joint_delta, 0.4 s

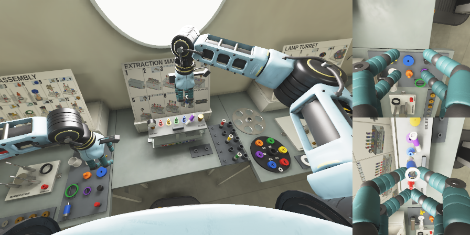R joints 88 24 -85 86 -92 95 56, 502 -67 311, -1 -1 -100, -99 -10 1, 8, tips 19 -10 130, 19 13 131, -19 5 128, -19 -5 128. L joints 105 75 -124 140 -102 75 -108, 317 244 220, 0 0 -100, -99 -12 0, 32, tips 19 24 131, 19 -24 131, -19 -24 131, -19 23 131. Torso joints 829. Base. Head -5 55. Camera 126 -4 718, 57 -5 -82, -9 -100 0

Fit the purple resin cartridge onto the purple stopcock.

R447485465485454438502492t500521488i500465477m500474482r500526482 L500501500500500500499499t500500500i500500500m500500500r500500500 B500500500 E499500
